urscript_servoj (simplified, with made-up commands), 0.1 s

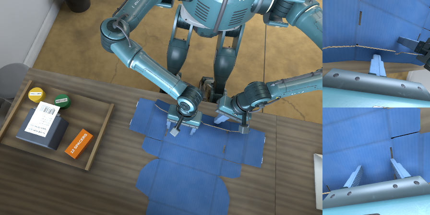R joints 96 20 -102 87 -93 78 -108, 518 -58 16, 17 -1 -98, -7 -100 0, 79. L joints 98 38 -101 106 93 -63 63, 465 73 39, 15 -30 -94, -11 -95 28, 0. Torso joints 244. Base. Camera 758 -103 828, -35 -5 -93, -19 98 2
right: servoj([1.6702, 0.3541, -1.7716, 1.5199, -1.6298, 1.3553, -1.8904])
right: rq_move(72)
left: servoj([1.7130, 0.6553, -1.7674, 1.8499, 1.6301, -1.0989, 1.0959])
left: rq_move(255)
set_torso([0.244])
set_base([0.000, 0.000, 0.0000])

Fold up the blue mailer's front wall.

right: servoj([1.6480, 0.3509, -1.7845, 1.5056, -1.6283, 1.3468, -1.9147])
right: rq_move(71)
left: servoj([1.6713, 0.6206, -1.7775, 1.7606, 1.6716, -1.1146, 1.0410])
set_torso([0.242])
